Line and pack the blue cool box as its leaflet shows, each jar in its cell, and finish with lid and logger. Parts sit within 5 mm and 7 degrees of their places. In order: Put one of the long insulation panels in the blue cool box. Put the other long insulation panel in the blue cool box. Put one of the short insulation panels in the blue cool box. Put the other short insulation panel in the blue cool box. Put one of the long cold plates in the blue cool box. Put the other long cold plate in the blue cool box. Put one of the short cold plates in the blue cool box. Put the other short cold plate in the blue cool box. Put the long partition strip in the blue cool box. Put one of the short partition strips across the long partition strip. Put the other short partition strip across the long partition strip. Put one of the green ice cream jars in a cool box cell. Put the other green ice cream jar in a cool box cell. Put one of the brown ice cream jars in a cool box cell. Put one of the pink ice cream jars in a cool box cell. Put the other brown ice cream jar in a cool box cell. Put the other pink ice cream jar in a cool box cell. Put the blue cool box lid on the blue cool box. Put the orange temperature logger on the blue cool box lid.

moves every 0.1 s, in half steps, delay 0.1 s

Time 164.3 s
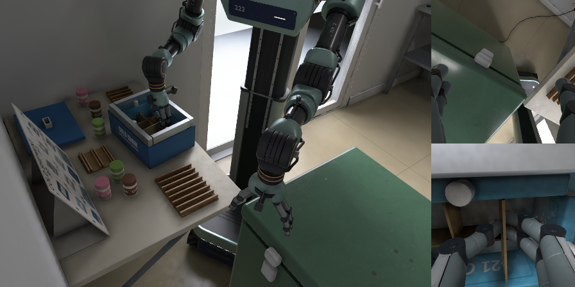C541 R461717522508599491569488428000t500492645i512507646m488507647e482652603 L540681387500600500410500543126t500575645i512426647m488426647e574624459

R501510502
R501510502t500514493m500488494
R502510501
R502510501
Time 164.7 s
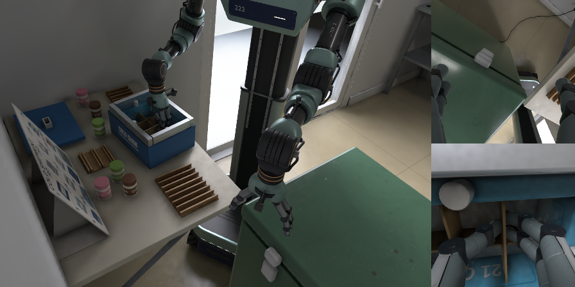C541 R460719522508599491569488428000t500492645i512507646m488507647e483652602 L540681387500600500410500543126t500575645i512426647m488426647e574624459

R501510502
R501510502
R502508499
R502506501
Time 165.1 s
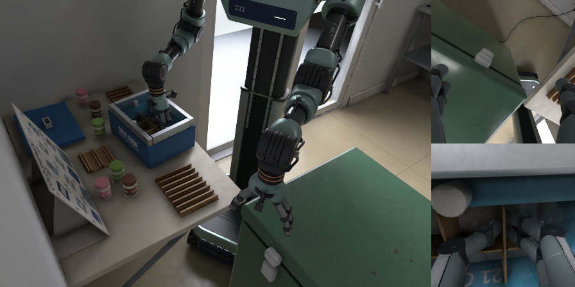C541 R460722522508599491569488428000t500492645i512507646m488506647e484653601 L540681387500600500410500543126t500575645i512426647m488426647e574624459

R501498502
hold
hold
hold
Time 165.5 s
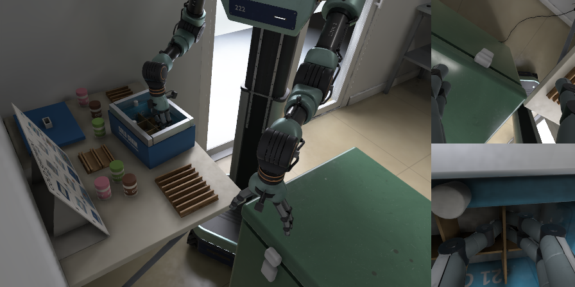C541 R460722522508599491569488428000t500492645i512507646m488506647e484653601 L540681387500600500410500543126t500575645i512426647m488426647e574624459

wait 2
R501500502t500509496i500493497m500493497
Rt500501500i500499500m500499500
Rt500499500i500501500m500501500
Rt500497500i500502500m500502500
Rt500497500i500504500m500503500
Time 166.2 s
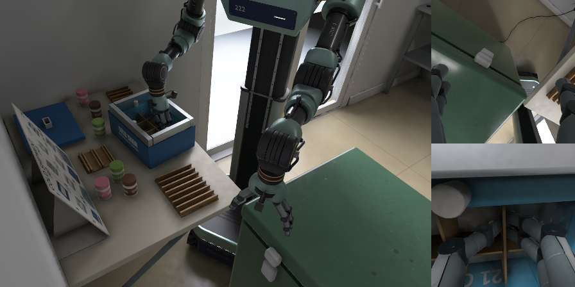C541 R460722522508599491569488428001t500491646i512508647m488508647e484653601 L540681387500600500410500543126t500575645i512426647m488426647e574624459

R502494501t500494500i500506500m500507500
R502474501i500505500
R500452500
R494426491t500499500
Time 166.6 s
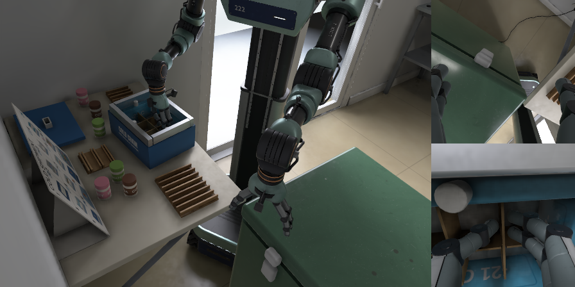C541 R460718522508599491569488428011t500485646i512514647m488514647e483653602 L540681387500600500410500543126t500575645i512426647m488426647e574624459

R488412478502502499500m500500499
R477418461502510499500
R468436442502520501500t500496500i500504500m500503500
R459456426505528503500t500488500i500512500m500512500
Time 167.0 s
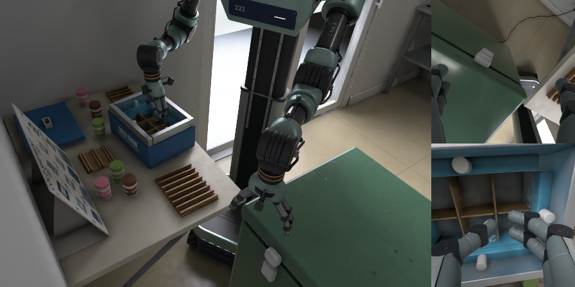C541 R457702516507599491565489425013t500484646i512514647m488514646e475652599 L540680387500600500410500543126t500575645i512426647m488426647e574624459

R452472415505530503500t500480500i500520500m500520500
R452486413505530503500t500482500i500518500m500519500
R450496412505528505500
R450500412505528503500i500506500
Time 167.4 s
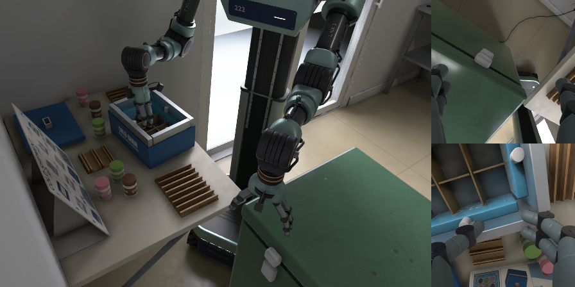C541 R446697497504600494547493412049t500466646i512532647m488532647e473656577 L540681387500600500410500543126t500575645i512426647m488426647e574624459

R450502414505528503500
R448508413505526503500
R451514416505526503500
R455528423503526503500
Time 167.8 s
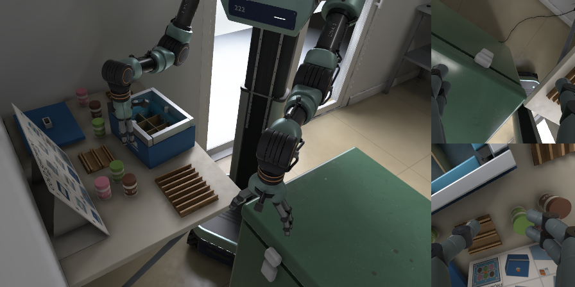C541 R435699478502600498529498404055t500463646i512536647m488536647e470654553 L540681387500600500410500543126t500575645i512426647m488426647e574625460

R464542437503524503500
R479546462502516501500
R490540484
R498524499
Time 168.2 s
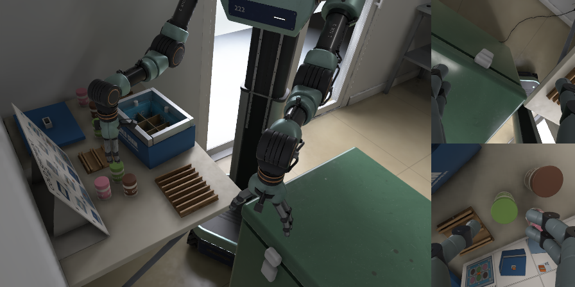C541 R428708466501600501514501401056t500463646i512536647m488536647e467647536 L540681387500600500410500543126t500575645i512426647m488426647e574625460

hold
hold
hold
R502518501498500501500
